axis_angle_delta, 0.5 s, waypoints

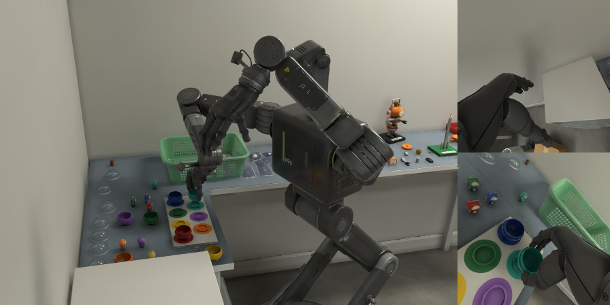R 280 -334 64, 0 0 -100, -11 -99 0, 49, tips 15 14 124, 24 78 126, 6 79 125, -10 42 56, -22 42 51. L 483 198 517, 0 0 -100, -100 0 0, 96, tips 15 12 123, 21 -106 124, 4 -106 125, -13 -107 122, -28 -104 102. Base. Camera 1013 1034 952, -49 -76 -42, -84 54 0

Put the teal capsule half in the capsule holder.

right position: 0.2 0.0 -2.1; rotation: 0.45 0.89 -0.07 0.1; gripper: 3.4; thumb: 0.1 2.1 -0.4; index: -0.1 -1.0 -0.1; middle: 0.0 -1.1 -0.2; ring: 0.0 0.0 0.0; little: 0.0 0.0 0.0
left position: 0.0 0.0 0.0; rotation: -0.67 0.74 0.06 0.1
base: 0.0 0.0 0.0
